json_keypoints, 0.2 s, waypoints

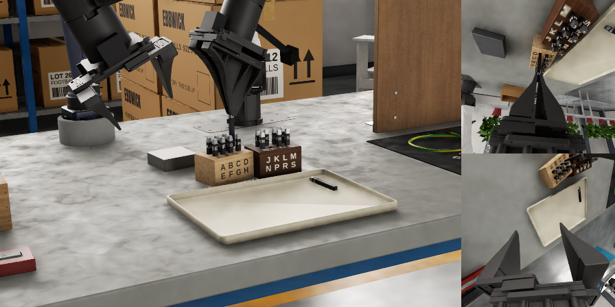R 407 -74 137, 9 45 -89, 22 86 46, 75. L 352 98 103, 7 -45 -89, 99 11 2, 5. Camera 1297 -476 330, -83 50 -26, 52 85 -3
{"right": {"points": [396.7, -127.5, 243.7, 396.6, -114.5, 115.3, 417.8, -32.7, 158.6]}, "left": {"points": [343.4, 152.7, 209.9, 364.3, 99.7, 103.6, 339.6, 97.0, 102.9]}}

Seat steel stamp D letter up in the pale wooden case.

{"right": {"points": [396.8, -127.5, 243.6, 396.7, -114.4, 115.2, 417.7, -32.6, 158.7]}, "left": {"points": [343.2, 152.4, 203.6, 362.0, 98.8, 97.5, 342.1, 96.7, 96.9]}}
